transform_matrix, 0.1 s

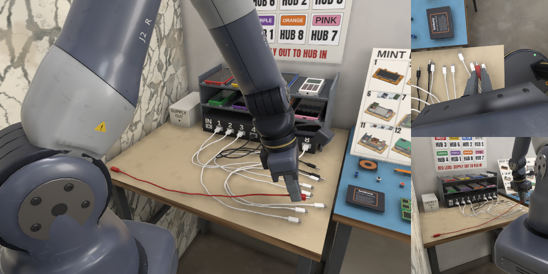R 296 -335 72, -7 -30 -95, -98 22 1, 10. Base. Camera -161 -204 471, 87 10 -49, 7 -100 -7
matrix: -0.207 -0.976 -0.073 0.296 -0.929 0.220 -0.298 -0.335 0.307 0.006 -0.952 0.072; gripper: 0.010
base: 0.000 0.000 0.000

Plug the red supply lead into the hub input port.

matrix: -0.051 -0.998 -0.023 0.332 -0.951 0.056 -0.306 -0.334 0.306 0.006 -0.952 0.095; gripper: 0.000
